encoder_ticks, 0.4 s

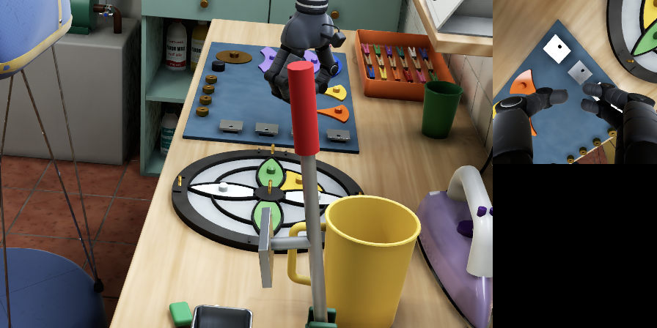R joints 114 28 -118 107 -69 16 -63, 741 -118 917, 0 -1 -100, -65 -76 1, 20, tips 0 -22 159, 15 21 160, -15 21 160. Torso joints 613. Base. Camera 870 -1579 1522, -14 88 -46, 98 19 7
3349,2371,707,3265,1259,2227,1329,20,0,-22,159,15,21,160,-15,21,160,613,0,0,2048

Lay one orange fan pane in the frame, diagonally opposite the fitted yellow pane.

3322,2262,749,3239,1269,2228,1437,21,0,-22,159,15,21,160,-15,21,161,612,0,0,2048
